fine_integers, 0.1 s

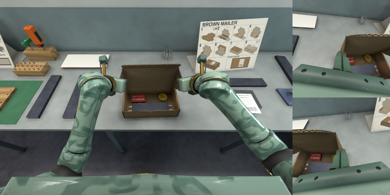R 514 -163 181, 73 18 -66, 25 -97 1, 2. L 511 118 180, 73 -16 -66, -23 -97 -2, 2. Base. Head 0 55. Camera 123 0 604, 57 0 -82, 0 -100 0
51436,-16274,18091,-27577,-3629,-12444,231,51104,11777,18021,27732,-3394,12502,219,0,0,0,-18,9609

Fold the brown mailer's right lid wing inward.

51020,-15297,17823,-28297,-528,-13224,0,50597,10690,17164,28524,-444,13138,30,1,1,-1,-25,9606
